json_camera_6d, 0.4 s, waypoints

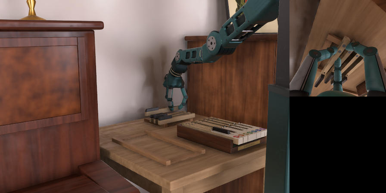R 136 47 1545, 2 99 17, 60 12 -79, 27, tips 0 -9 153, 25 14 152, -25 14 152. Base. Camera 371, -2 -98 -17
{"arm": {"position": [0.136, 0.047, 1.545], "rotation": [0.803, -0.117, 0.584, 0.595, 0.125, -0.794], "gripper": 0.027, "thumb": [0.000, -0.009, 0.153], "index": [0.025, 0.014, 0.152], "middle": [-0.025, 0.014, 0.152]}, "base": [0.000, 0.000, 0.000]}

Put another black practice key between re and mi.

{"arm": {"position": [0.137, 0.009, 1.537], "rotation": [0.803, -0.117, 0.584, 0.596, 0.123, -0.794], "gripper": 0.013, "thumb": [0.000, 0.004, 0.145], "index": [0.019, 0.010, 0.150], "middle": [-0.018, 0.010, 0.150]}, "base": [0.000, 0.000, 0.000]}
